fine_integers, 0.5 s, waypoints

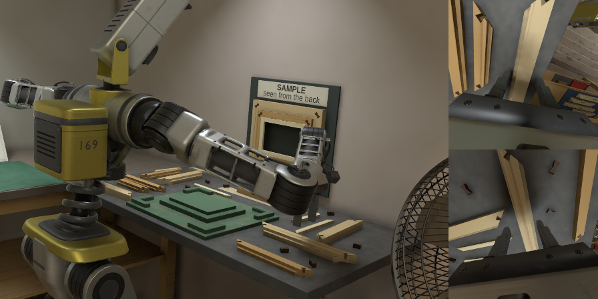R 405 -347 933, 0 0 -100, -100 -3 0, 54. L 246 349 905, -1 0 -100, -100 -8 0, 54. Base. Camera -638 -1091 1339, 69 70 -19, 72 -69 7
40461,-34721,93343,22505,-21883,23,5389,24588,34899,90461,23053,-21315,-80,5413,0,0,0

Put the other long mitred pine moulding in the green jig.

40446,-34721,93353,22507,-21885,25,5388,24623,34899,88903,23048,-21306,19,0,-1,1,1
